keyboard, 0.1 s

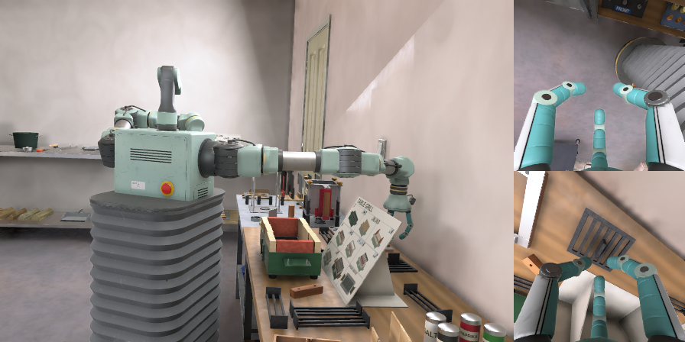R 514 401 1555, 0 100 0, 13 0 -99, 28, tips 0 -22 147, 19 11 147, -19 11 146. L -269 277 1899, -1 100 0, 72 1 -69, 47, tips 0 32 146, 27 -16 147, -27 -16 146. Base. Camera 517, 1 12 99, 100 -4 0

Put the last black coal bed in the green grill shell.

L> x1
